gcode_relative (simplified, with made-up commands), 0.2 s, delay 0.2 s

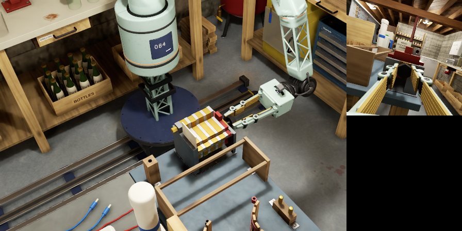R 775 -55 95, 0 -100 0, -99 0 13, 40. Base. Camera 1597 -715 1227, -62 31 -72, 52 85 -8

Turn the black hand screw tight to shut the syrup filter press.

G91 G1 X-0.1 Y-0.3 Z0.1 A0.0 B0.0 C0.0 S57.0
